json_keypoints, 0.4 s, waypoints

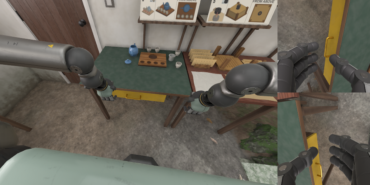R 450 -226 922, 42 0 -91, -91 -1 -42, 20, tips 0 -20 145, 23 18 147, 0 18 146, -23 18 147. L 474 215 920, 42 1 -91, 91 1 42, 20, tips 0 19 145, 23 -18 147, 0 -18 147, -23 -18 147. Base. Camera 129 10 1383, 62 8 -78, 13 -99 0
{"right": {"points": [399.0, -225.4, 1030.5, 467.6, -225.7, 930.0, 431.5, -226.0, 913.3], "thumb": [0.0, -19.7, 144.7], "index": [23.0, 18.0, 146.7], "middle": [0.0, 17.7, 146.5], "ring": [-23.0, 17.9, 146.7]}, "left": {"points": [422.9, 213.8, 1028.2, 491.8, 214.9, 928.0, 455.9, 214.3, 911.1], "thumb": [0.0, 19.4, 145.0], "index": [23.0, -17.8, 146.6], "middle": [0.0, -18.0, 146.7], "ring": [-23.0, -17.8, 146.5]}, "base": [0.0, 0.0, 0.000]}

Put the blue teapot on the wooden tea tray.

{"right": {"points": [397.9, -225.6, 1030.3, 466.5, -225.9, 929.9, 430.2, -226.2, 913.0], "thumb": [0.0, -19.9, 144.7], "index": [23.0, 17.4, 146.7], "middle": [0.0, 17.6, 146.7], "ring": [-23.0, 18.0, 146.6]}, "left": {"points": [422.7, 213.8, 1028.1, 491.5, 214.8, 927.8, 455.9, 214.3, 911.1], "thumb": [0.0, 18.7, 144.6], "index": [23.0, -17.7, 147.1], "middle": [0.0, -18.0, 146.3], "ring": [-23.0, -17.8, 147.3]}, "base": [22.9, 0.0, 0.000]}
